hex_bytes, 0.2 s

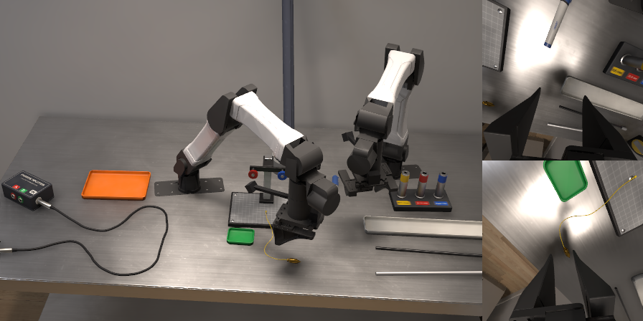R 112 1065 1216, 1 100 1, 41 -1 91, 36. L 329 1032 1369, 6 100 0, 99 -6 14, 75. Camera 1141, 1 57 82, 100 -1 0

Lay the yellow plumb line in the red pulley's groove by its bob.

67A8248C780D7F85AC851800800800800800800000
